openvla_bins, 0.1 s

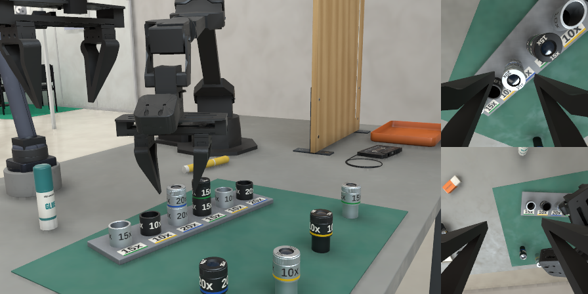R -179 -60 520, 1 98 22, 65 -17 74, 66. L -63 56 639, 3 97 24, 100 -1 -9, 48. Camera 258, -3 -98 -22

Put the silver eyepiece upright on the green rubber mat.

128 128 128 128 128 128 255 128 128 128 128 128 128 165
